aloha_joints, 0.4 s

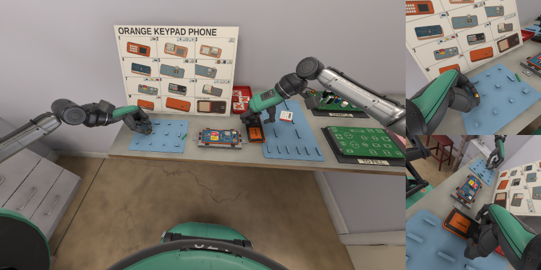R joints 69 47 -64 89 97 -75 -57, 505 -157 21, 0 -9 -100, -2 100 -9, 32, tips 16 15 108, 16 79 109, 6 44 74, -10 40 66, -22 39 59. L joints 1 69 -6 120 74 -46 26, 453 244 15, -5 -42 -90, -99 15 -1, 4, tips 15 -33 124, 16 -60 125, 6 -44 75, -10 -40 66, -21 -39 60. Torso joints 242. Base. Head 5 46. Camera 133 7 432, 59 6 -80, 8 -100 -1
[0.017, 1.205, -0.101, 2.087, 1.288, -0.809, 0.460, 0.04, 0.015, -0.033, 0.124, 0.016, -0.060, 0.125, 0.006, -0.044, 0.075, -0.010, -0.040, 0.066, -0.021, -0.039, 0.060, 1.199, 0.823, -1.119, 1.554, 1.699, -1.318, -0.994, 0.33, 0.016, 0.015, 0.108, 0.016, 0.079, 0.109, 0.006, 0.044, 0.074, -0.010, 0.040, 0.066, -0.022, 0.039, 0.059, 0.242, 0.000, 0.000, 0.000, 0.084, 0.804]

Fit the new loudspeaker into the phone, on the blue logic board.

[0.011, 1.204, -0.100, 2.086, 1.285, -0.804, 0.458, 0.00, 0.015, -0.034, 0.124, 0.017, -0.052, 0.126, 0.006, -0.044, 0.074, -0.010, -0.040, 0.066, -0.021, -0.040, 0.060, 1.199, 0.823, -1.119, 1.554, 1.699, -1.318, -0.994, 0.33, 0.016, 0.015, 0.108, 0.015, 0.079, 0.110, 0.006, 0.044, 0.074, -0.010, 0.040, 0.066, -0.021, 0.039, 0.059, 0.242, 0.000, 0.000, 0.000, 0.084, 0.804]
